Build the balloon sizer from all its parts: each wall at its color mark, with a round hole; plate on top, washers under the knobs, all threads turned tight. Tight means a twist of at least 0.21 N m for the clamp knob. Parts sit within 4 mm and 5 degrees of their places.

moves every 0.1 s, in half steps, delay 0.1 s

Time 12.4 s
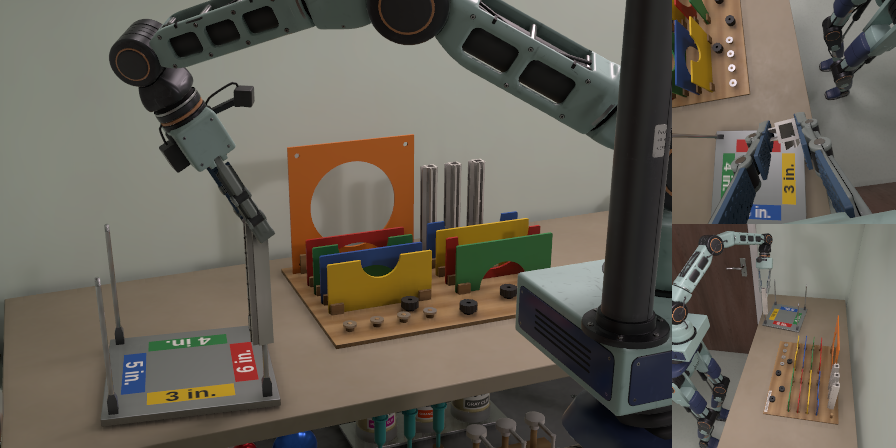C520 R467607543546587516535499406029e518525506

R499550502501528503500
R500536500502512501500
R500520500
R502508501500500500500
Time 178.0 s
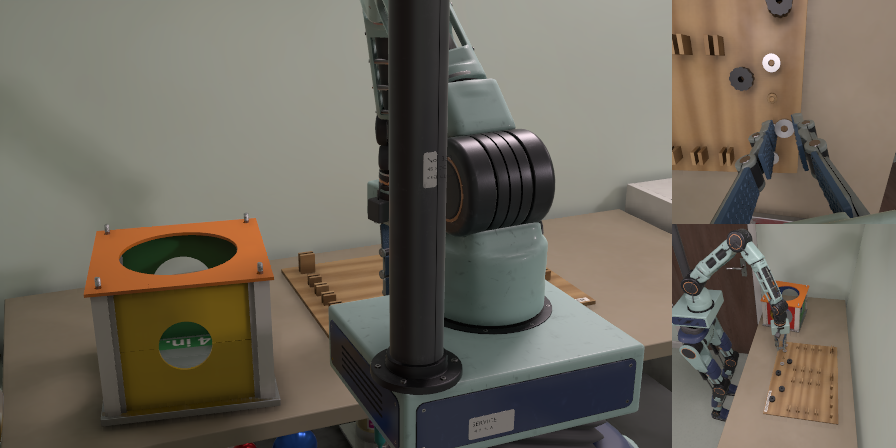C520 R519653595500600500558500419022e512512542

R436422432498472499500
R432424430498470499500
R428426428498468499500
R428428428498468499500
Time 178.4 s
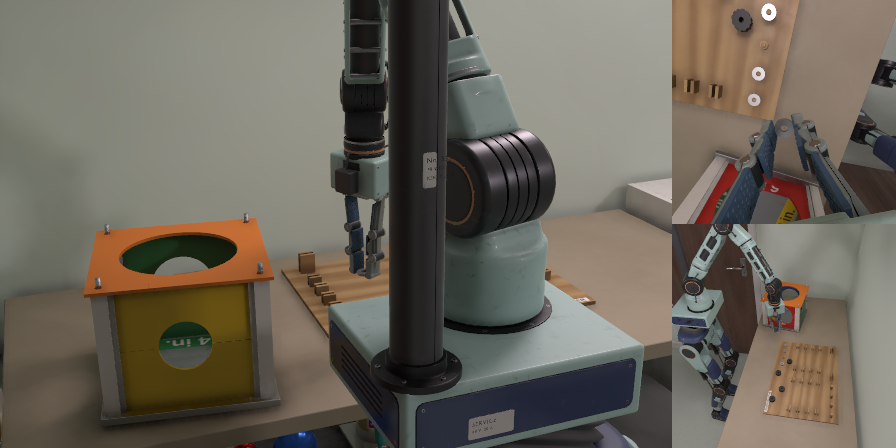C520 R505635581500600500574500433022e510498523

R427432428498468499500
R425436427498466499500
R422440423498466499500
R422448423498468499500
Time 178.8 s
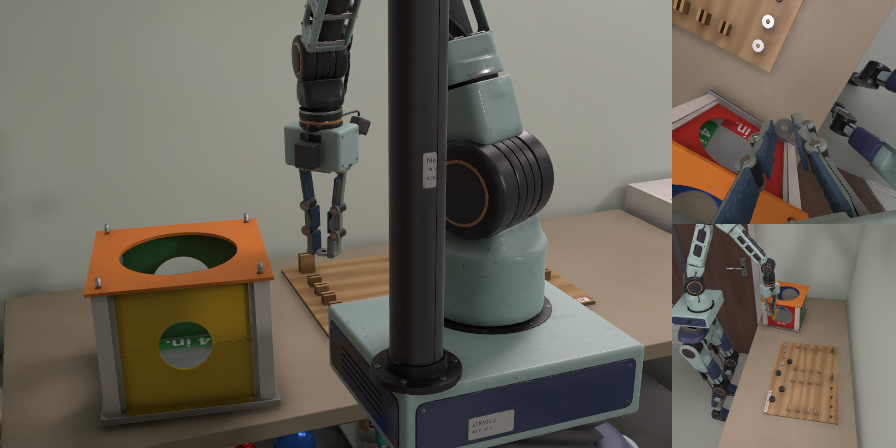C520 R489620565500600501588500453022e513489505

R430462429499472502500
R438474440499476502500
R457484456497482501500
R471492472498488499500
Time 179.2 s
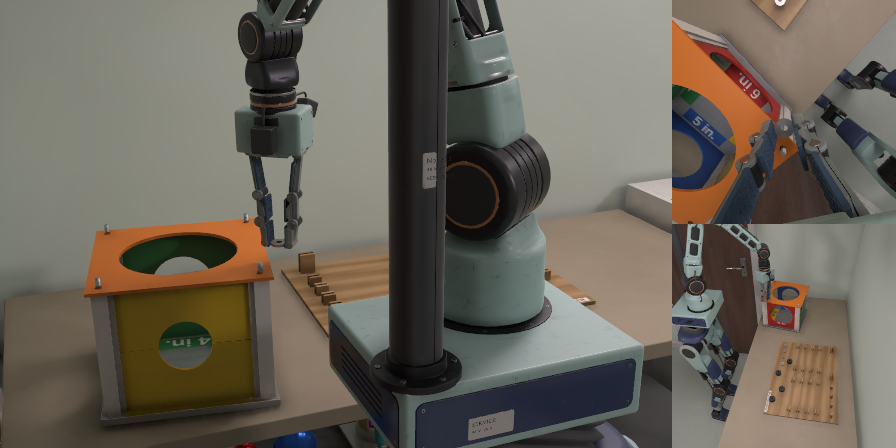C520 R474611550500600501596500473022e516486496

R487498487
hold
R500500500499500502500
hold
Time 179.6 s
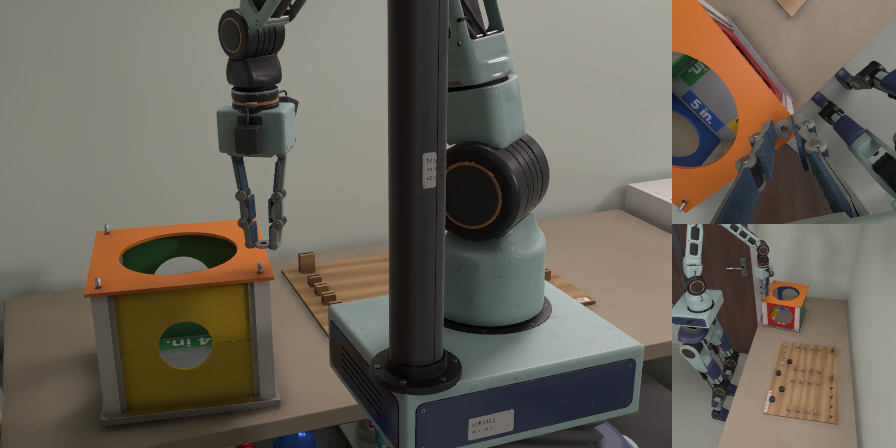C520 R470610546501600500598499478022e516486494

hold
R496508487
R495516475
R496516478
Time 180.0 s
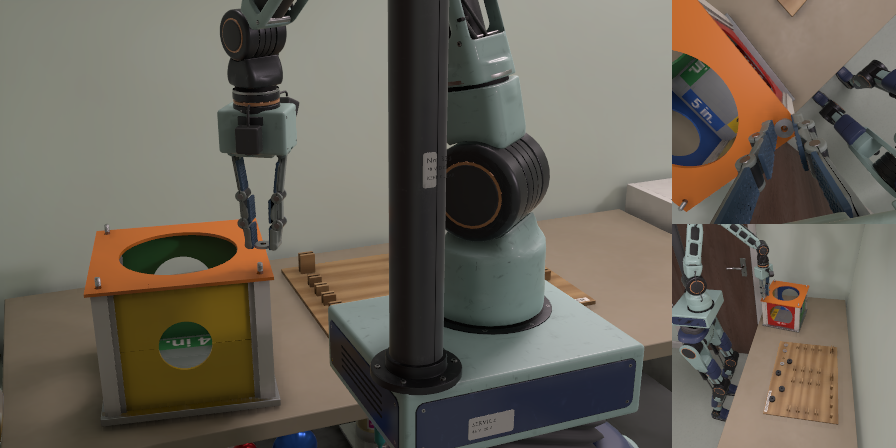C520 R469611545500600500598500478022e516486494

R496512489
R498510495
R498504499
hold
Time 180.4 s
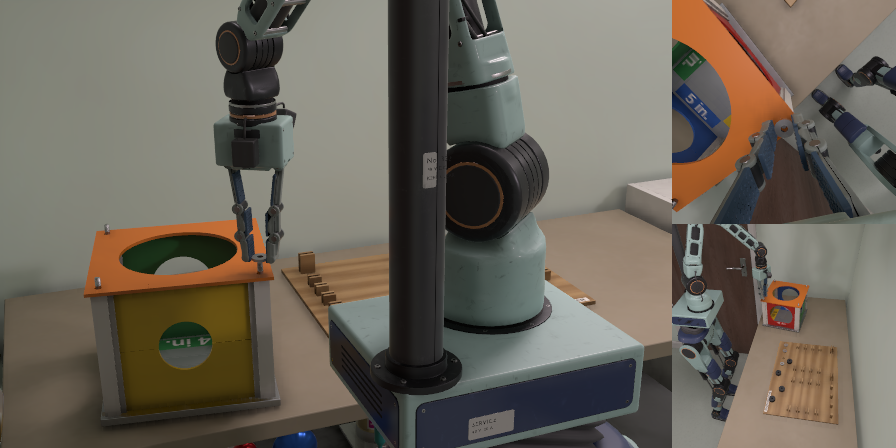C520 R469614542500600500598500478022e515486494

hold
hold
R500504500
R500510500
R500512500
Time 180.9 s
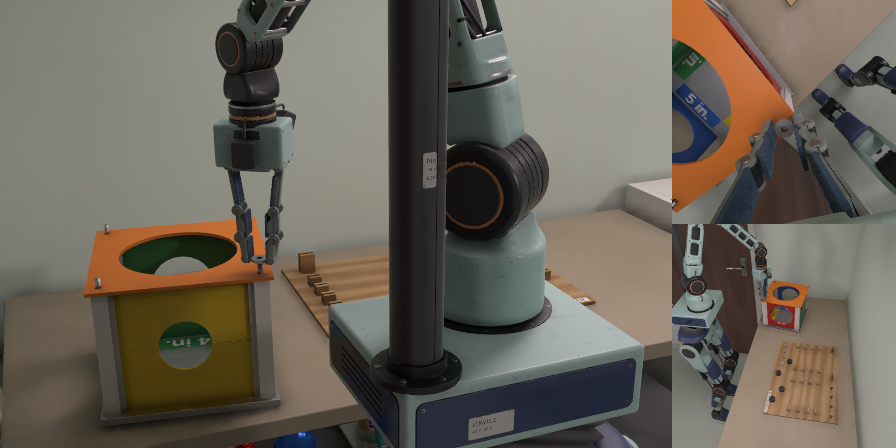C520 R469614542500600500598500478022e515486494

R500512500
R500512500
R500512500
R500510500
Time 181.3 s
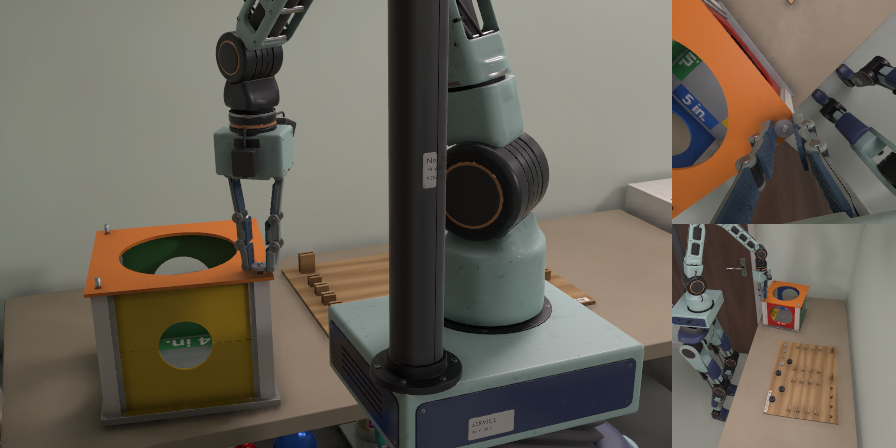C520 R469617542500600500598500478022e513487495

R500510500
hold
R500504500
R500500500
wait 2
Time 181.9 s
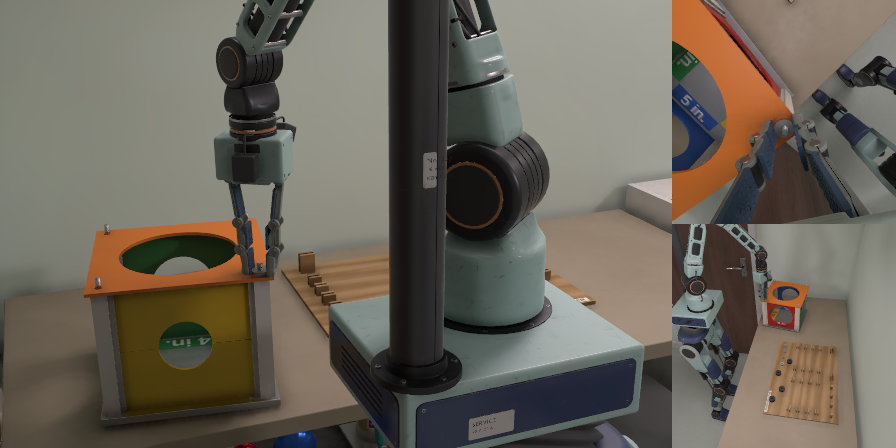C520 R469619542500600500598500478022e512487496

hold
hold
hold
R500500500500500500511
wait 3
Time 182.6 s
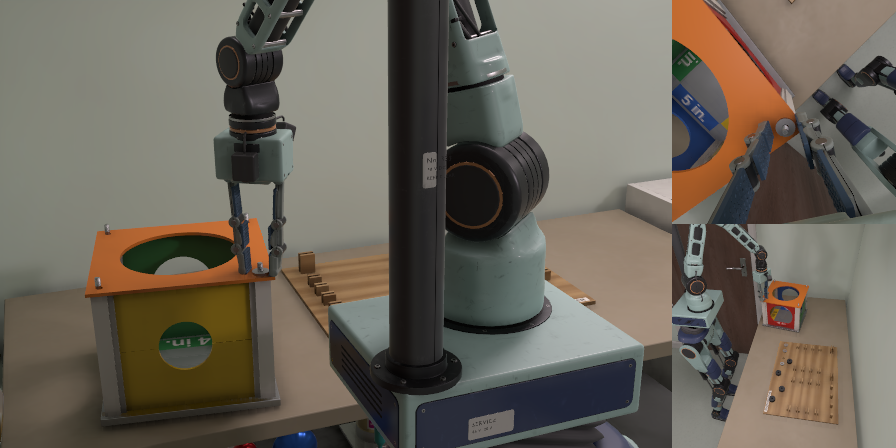C520 R468618542500600500598500478033e512487496

hold
hold
R502478501
R505454503
R520442519500498500500
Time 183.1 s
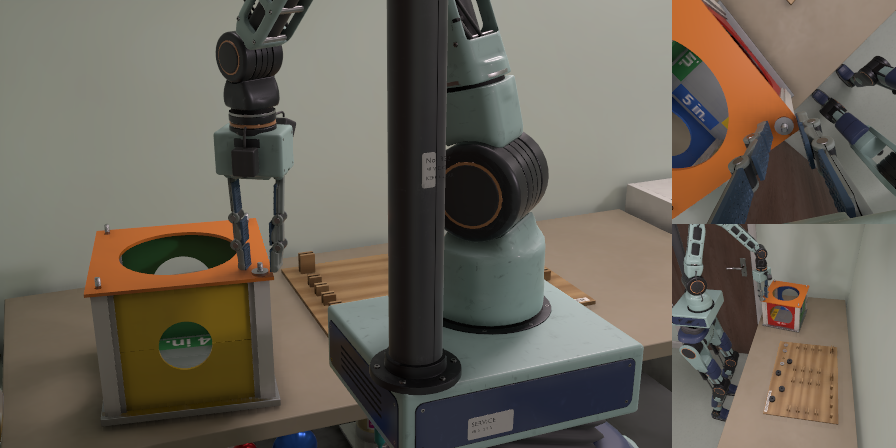C520 R469615542500600500598500478033e514487495

R539446538500496500500
R561466562500494500500
R578488577501494498504
R586510583501492498500
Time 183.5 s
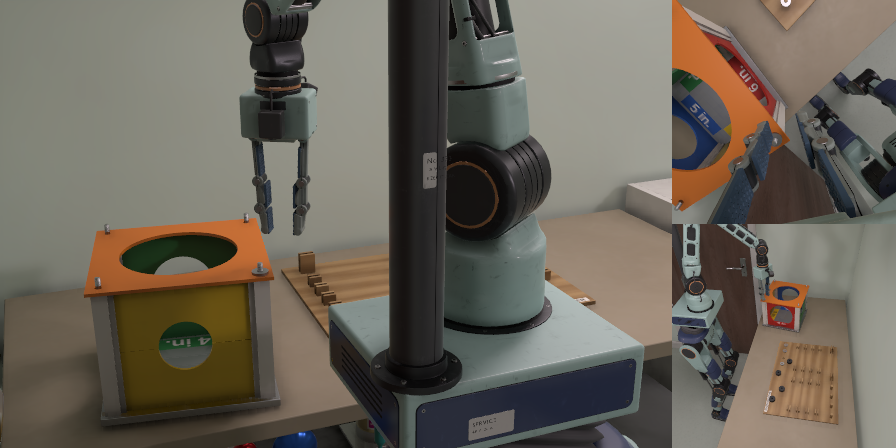C520 R479606552500600500598500481033e521484493

R584526582500490500500
R581538580500488500500
R577546579501488498500
R574556575503488499500
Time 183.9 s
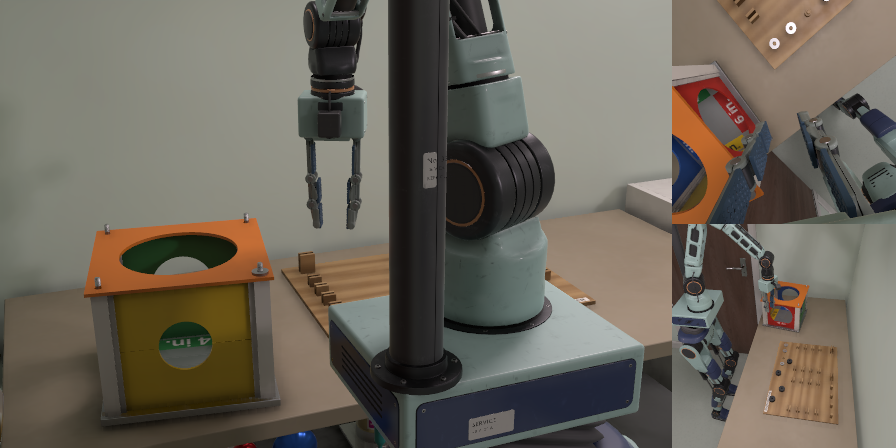C520 R497612569500600499599500489037e520487502

R573562572503488499500
R572566570503488499500
R569570568503488499500
R567574567503488499500
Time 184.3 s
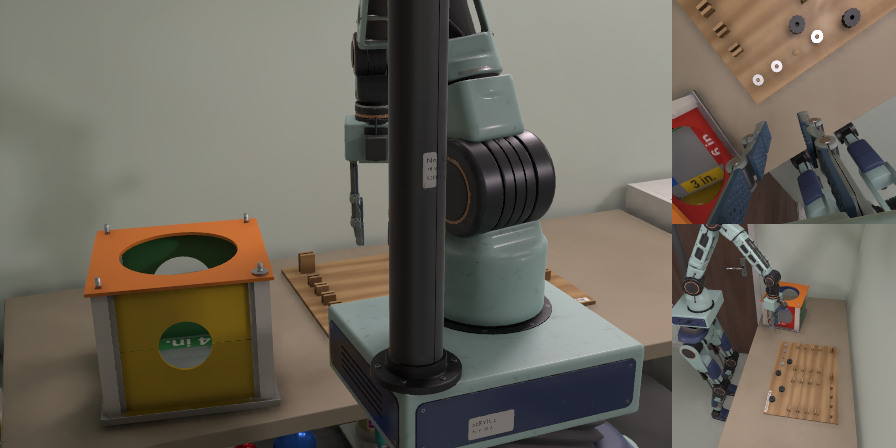C520 R513626585500600499600500498037e517494519

R565576566502488501500
R563578563502488501500
R560580559503488499500
R550572552503490499500
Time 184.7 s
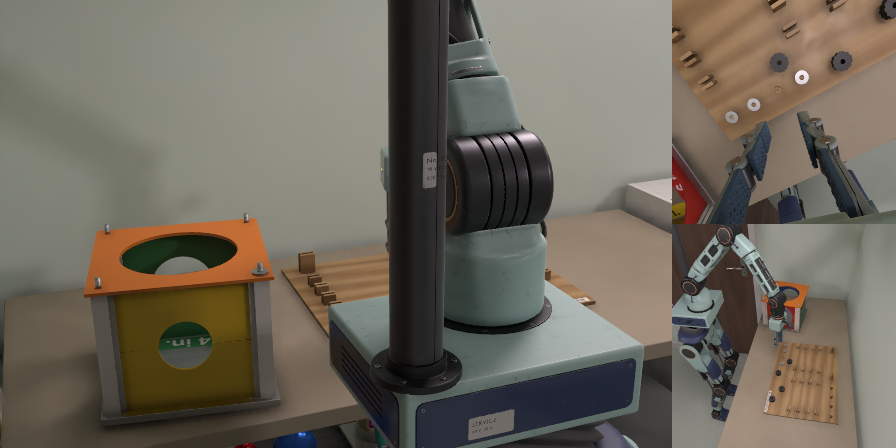C520 R528643598500600499600500507037e521505538

R541562543503492499500
R529542532504494500500
R517526520502496501500
R507512508502498501500
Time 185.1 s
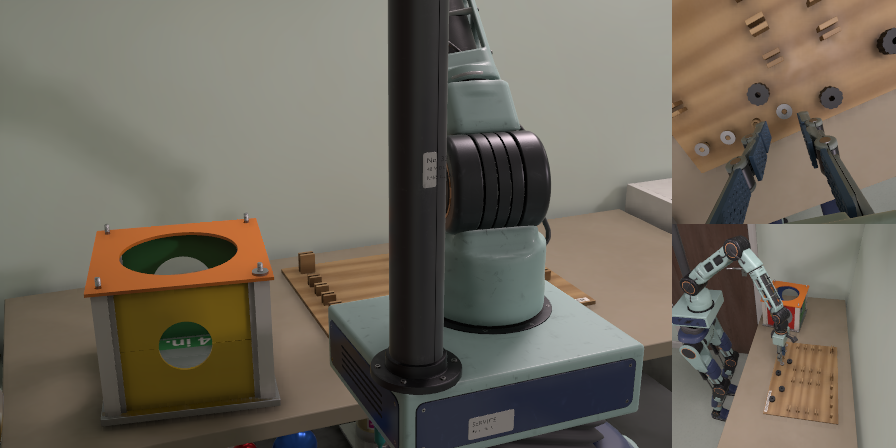C520 R536655607500600500599500513037e527517550

hold
hold
hold
R497528501
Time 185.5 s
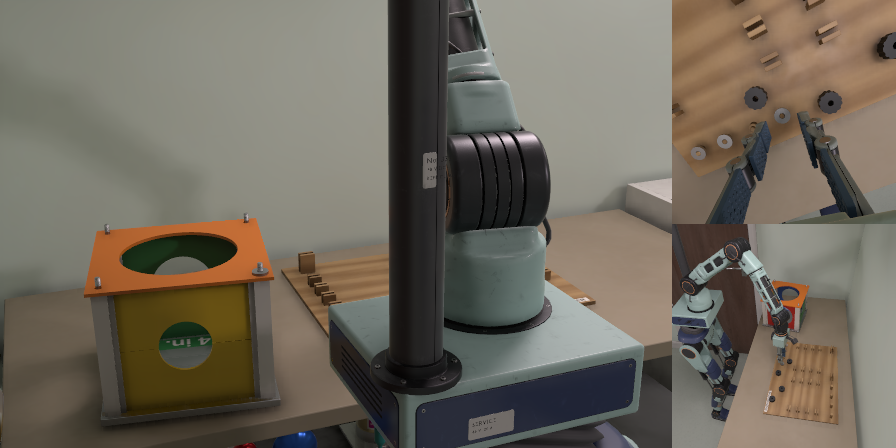C520 R537656607500600500599500514037e528518551

R496554500
R496558500
R497540501
R500520500
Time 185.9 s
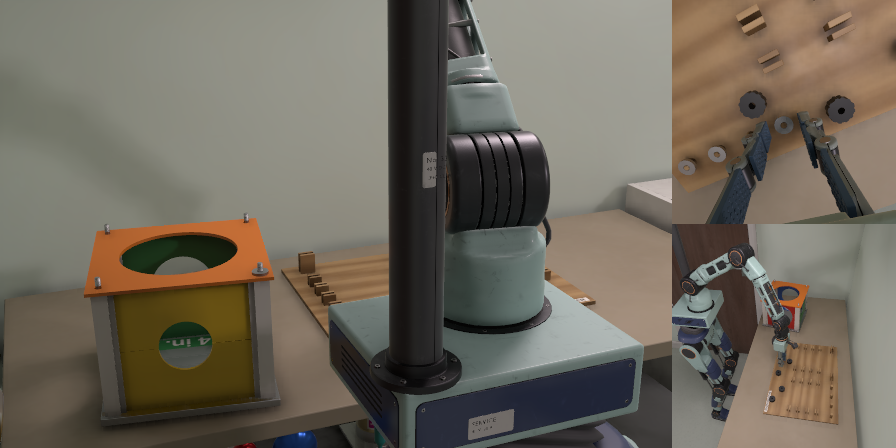C520 R536666607500600500599500514037e528524555

R500506500
hold
R501500498500500500462
hold
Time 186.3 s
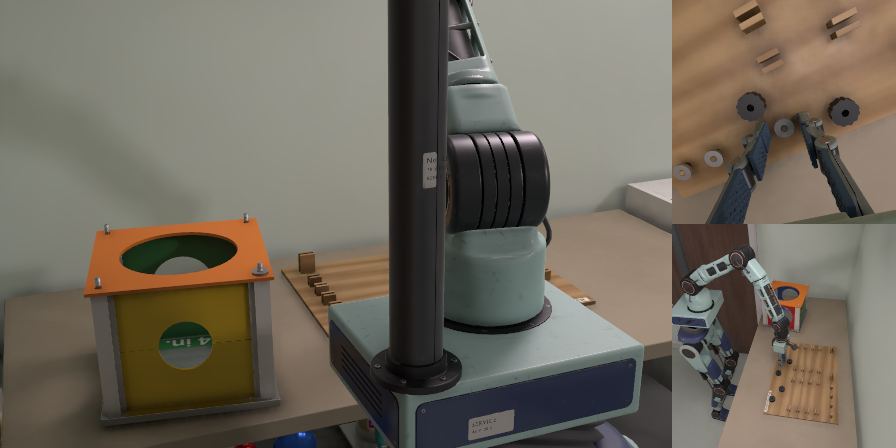C520 R536667607500600500599500514037e528525556

hold
hold
hold
hold
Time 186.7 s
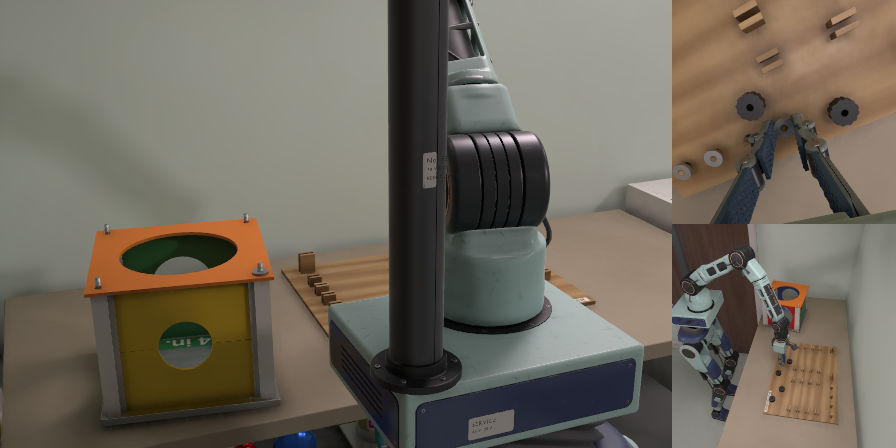C520 R536667607500600500599500514023e528525556

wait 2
R494474499500498500500
R483448498500496500500
R460426496500488500500
R439418492498480499500
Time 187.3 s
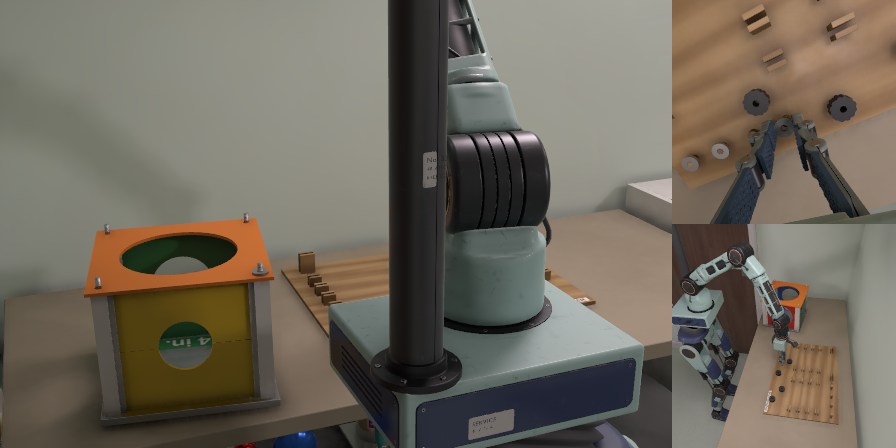C520 R535662607500600501599500515022e527521553

R427416490498474499500
R420420489500468500500
R418422490500464500500
R416424489498462499500
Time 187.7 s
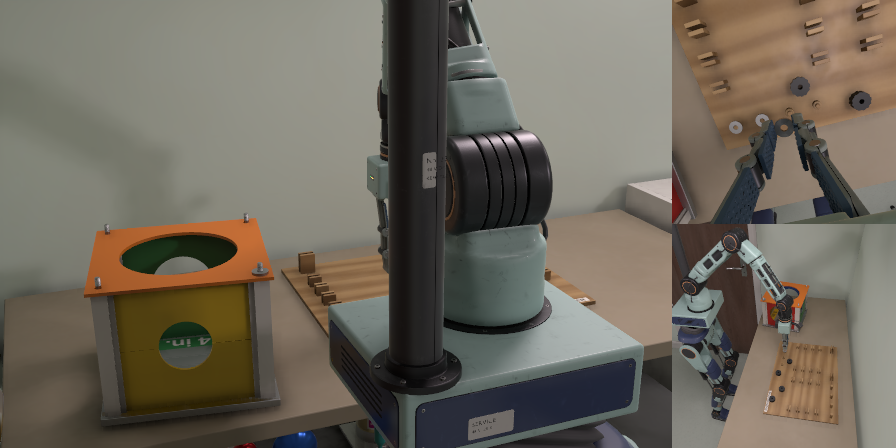C520 R520644605500600501594500534022e521510543

R413426490498460499500
R409430490500460500500
R408432487500460500500
R405434488500460500500
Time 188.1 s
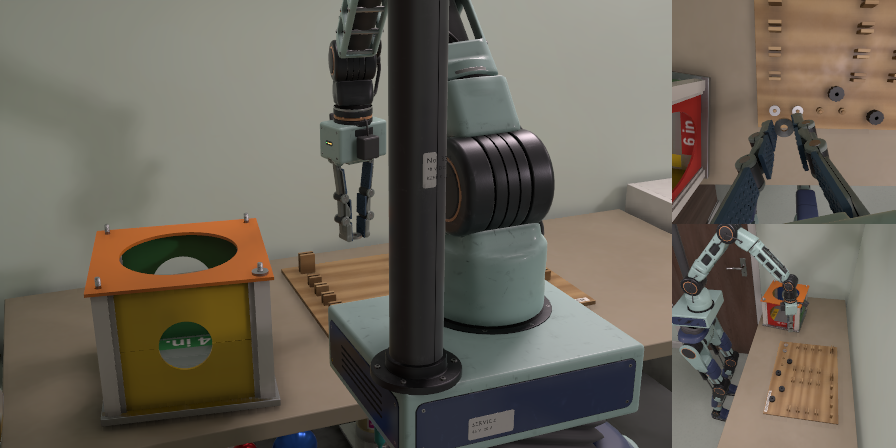C520 R501628603500600500580499560022e516504534

R403440487500458500500e471492477
R399448487500458500500
R397456487500458500500
R399466487500460500500
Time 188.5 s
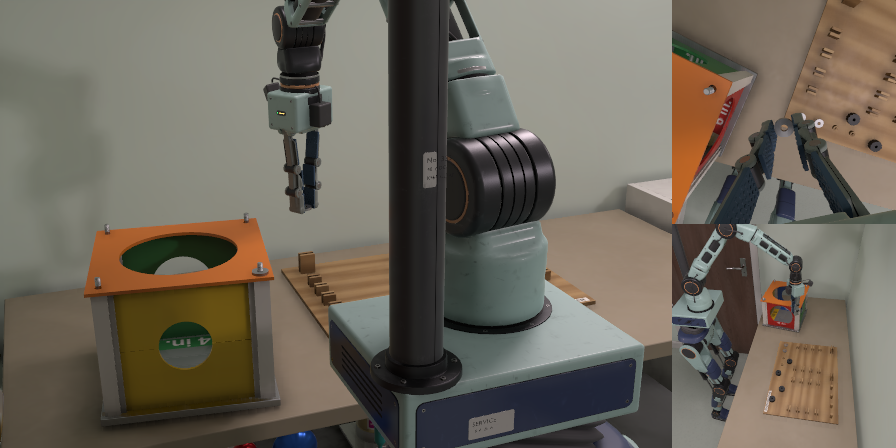C520 R479614601500600501558499582022e510502529

R407482489502464501500
R422496490502470501500
R445502493499478502500
R466504496499486502500
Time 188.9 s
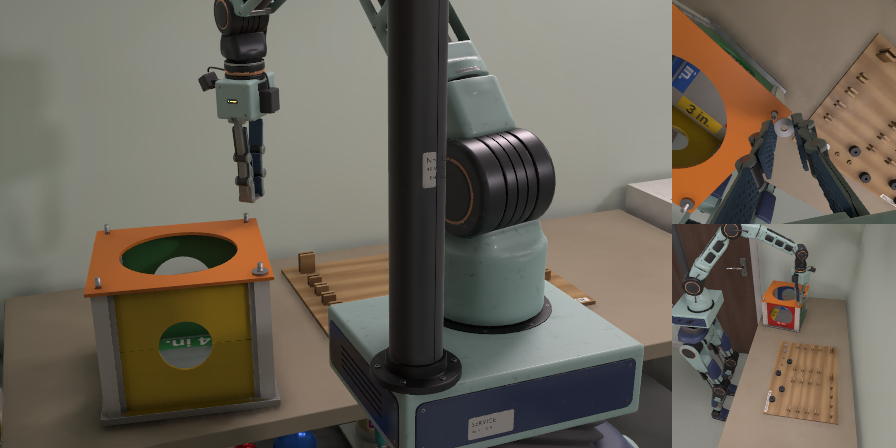C520 R459610598501600501533499594022e504505530

R485504499
hold
hold
hold
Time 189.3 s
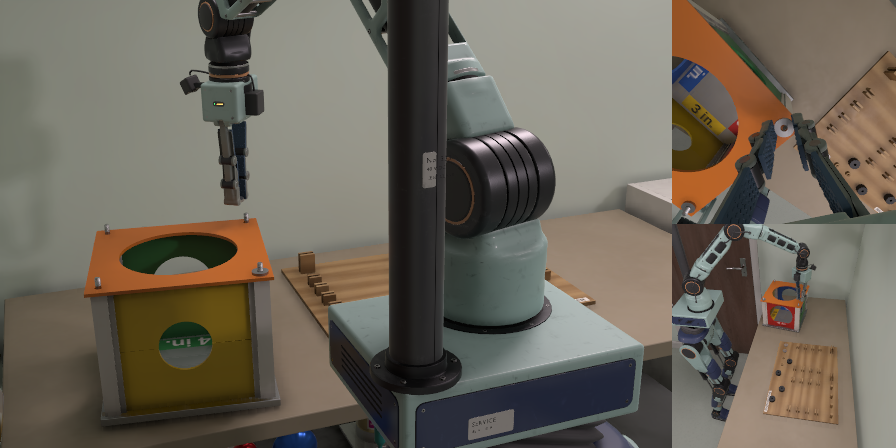C520 R455610598500600501527499596022e502506531

R511508496
R520516492
R519518494
R511514496
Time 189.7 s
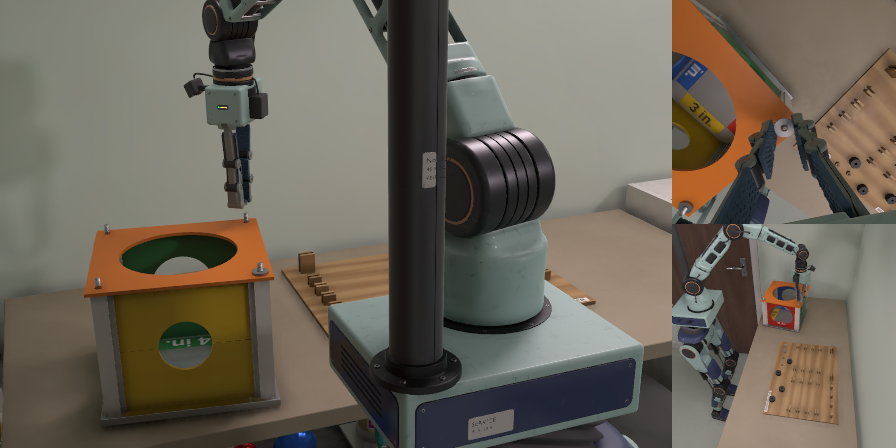C520 R457612597500600501528499596022e503506530

R504510497
hold
hold
hold
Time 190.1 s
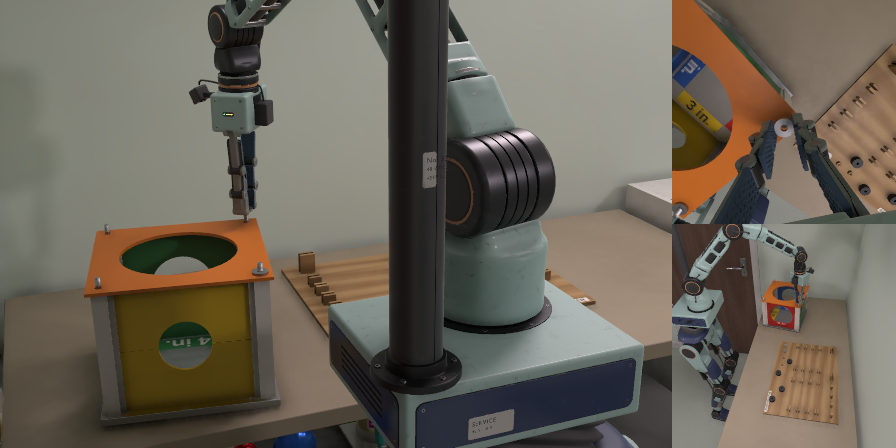C520 R458614596500600501528499596022e504505530

R499502502
R499506502
R500510500
R502510501
R500510500
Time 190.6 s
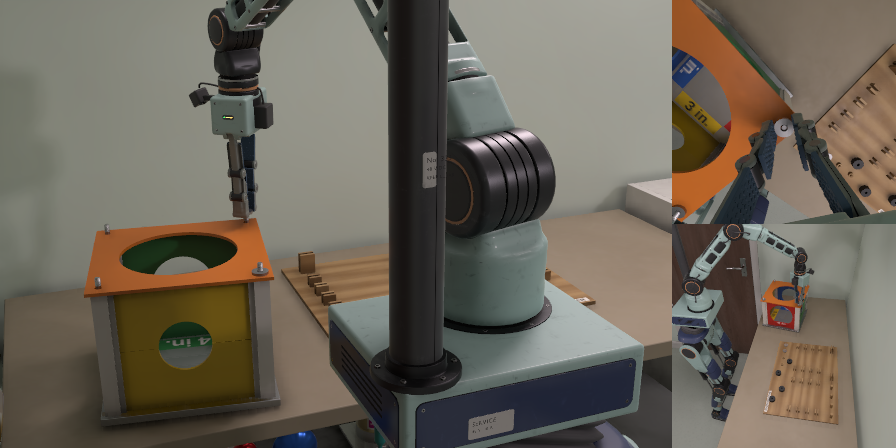C520 R458616596500600501528499596022e503506531

R500510500
R500510500
R500508500
R500510500
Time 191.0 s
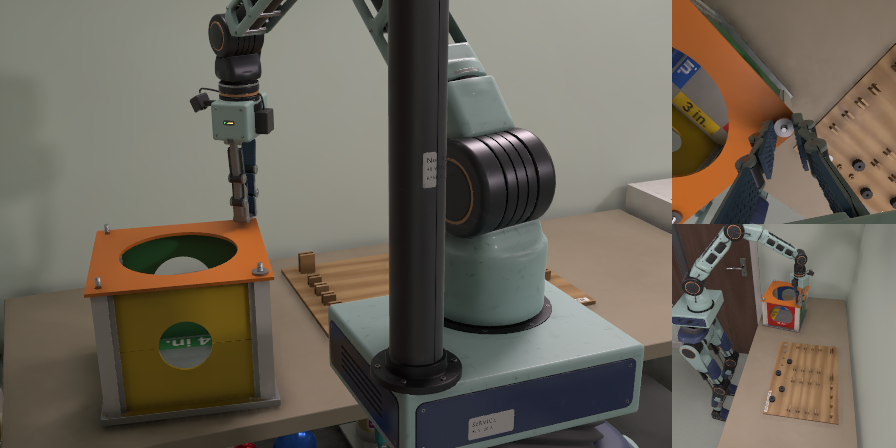C520 R458618596500600501528499596022e503506531

R500510500
R500500500
hold
hold
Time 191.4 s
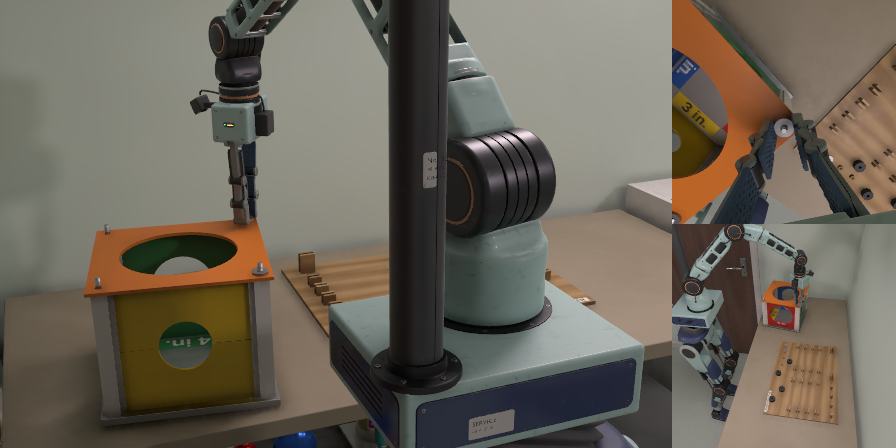C520 R458618596500600501528499596022e503507532

hold
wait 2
R500500500500500500511
hold
hold
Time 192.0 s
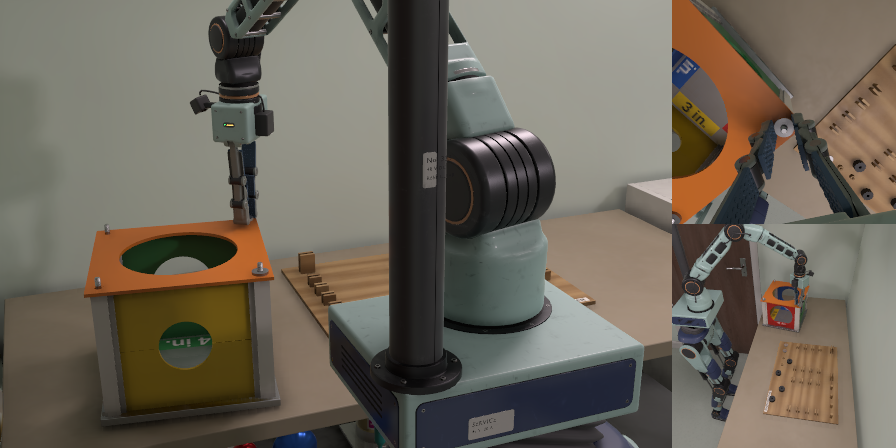C520 R458618596500600501528499596027e503507532

hold
hold
hold
R500478500
R504458497
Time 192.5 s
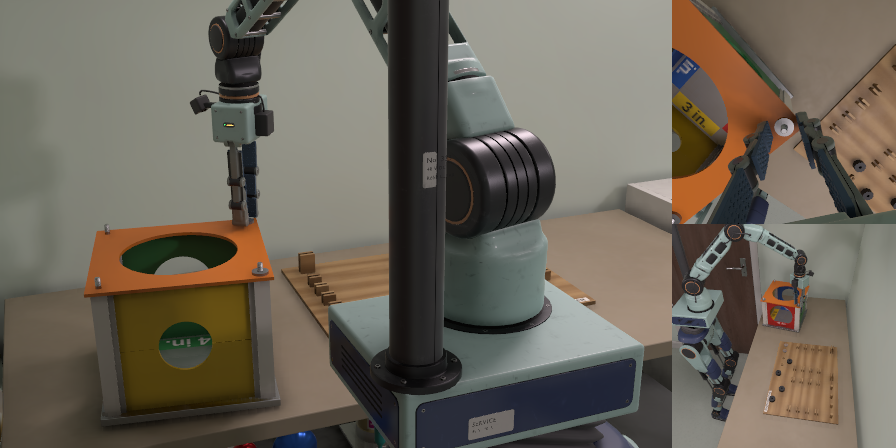C520 R458618596500600501528499596034e503507532

R516456486
R534472472500502500500
R560496465500508500500
R583520463500512500504
